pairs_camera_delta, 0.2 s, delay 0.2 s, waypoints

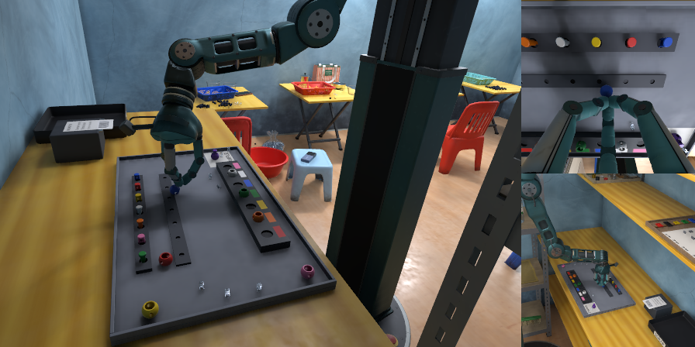R -170 11 715, -5 89 46, 18 -44 88, 0, tips 0 -6 151, 7 4 152, -7 4 152. Base. Camera 394, 5 -89 -46

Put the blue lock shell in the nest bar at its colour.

position x=-12 y=+1 z=-4 rotation rx=+0.1 ry=+0.1 rz=-0.1 thumb thumb_x=+0 thumb_y=+2 thumb_z=-2 index index_x=-4 index_y=-2 index_z=-2 middle middle_x=+3 middle_y=-2 middle_z=-2 | base forward=+0 left=+0 turn_left=+0.0
